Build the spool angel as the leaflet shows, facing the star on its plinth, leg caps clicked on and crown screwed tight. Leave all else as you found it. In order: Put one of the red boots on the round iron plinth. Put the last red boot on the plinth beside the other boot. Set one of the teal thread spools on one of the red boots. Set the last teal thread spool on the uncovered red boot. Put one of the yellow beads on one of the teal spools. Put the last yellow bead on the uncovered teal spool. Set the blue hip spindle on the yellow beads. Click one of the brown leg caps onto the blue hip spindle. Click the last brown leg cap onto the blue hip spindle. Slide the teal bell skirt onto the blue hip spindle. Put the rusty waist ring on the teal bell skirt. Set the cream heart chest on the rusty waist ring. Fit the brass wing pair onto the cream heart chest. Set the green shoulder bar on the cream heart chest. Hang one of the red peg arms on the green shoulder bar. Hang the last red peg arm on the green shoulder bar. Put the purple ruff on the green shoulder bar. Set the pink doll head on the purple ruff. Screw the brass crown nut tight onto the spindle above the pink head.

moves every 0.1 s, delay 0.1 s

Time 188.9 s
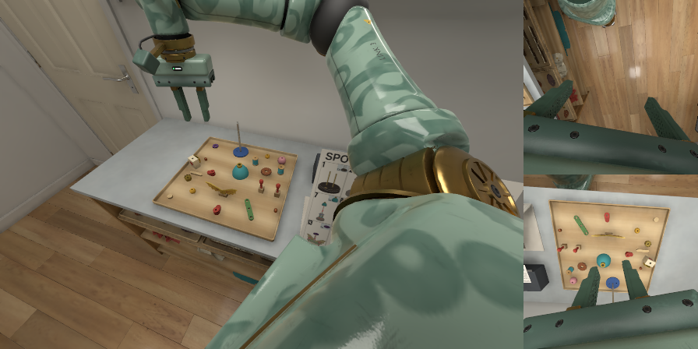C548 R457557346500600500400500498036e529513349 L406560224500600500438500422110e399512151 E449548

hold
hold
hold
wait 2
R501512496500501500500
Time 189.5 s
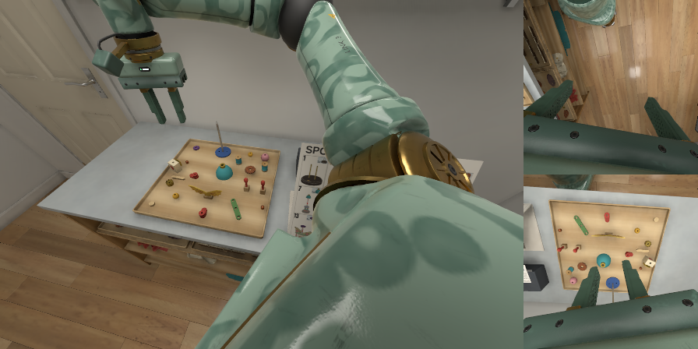C548 R449557342500600500400500491036e520513351 L407560217500600500444500417110e405512144 E445548

R502526491
R502540486500502500500
R503548483500503500500
R503554482500503500500
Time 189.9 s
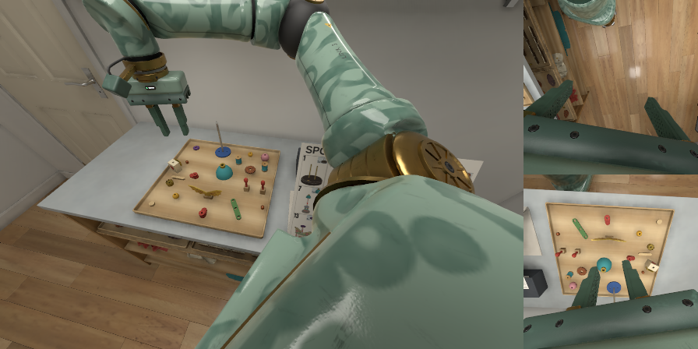C548 R449567339500600500400500492036e520518353 L407560217500600500444500417110e405512144 E445548

R503555482500503500500
R503554482500503500500
R503554482500503501500
R503555483500503501500
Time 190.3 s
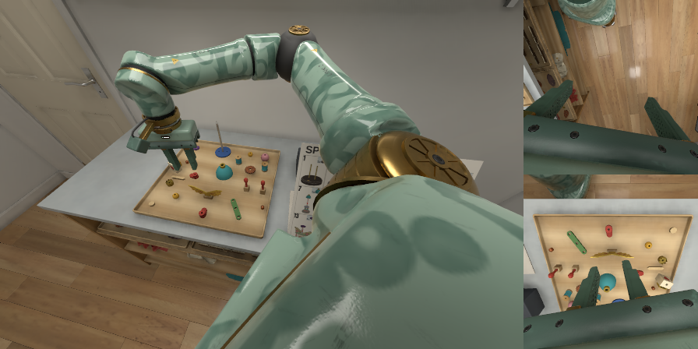C548 R450589332501600500400501497036e519529355 L407560217500600500444500417110e405512144 E445548

R503555486500503500500
R502554489
R502549493500501500500
R502538496
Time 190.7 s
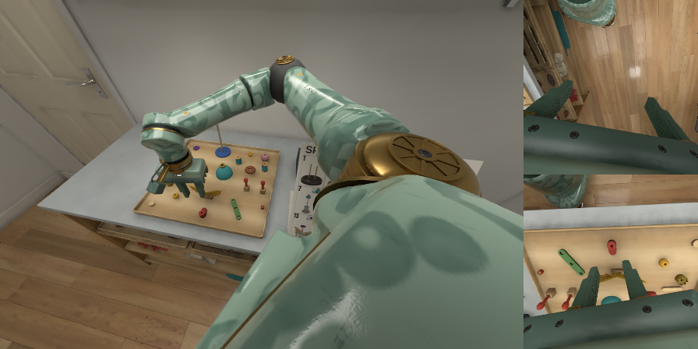C548 R451612326501600500400501501036e515541355 L407560217500600500444500417110e405512144 E445548

R501525498
R500512500500500501500
R500503500
hold
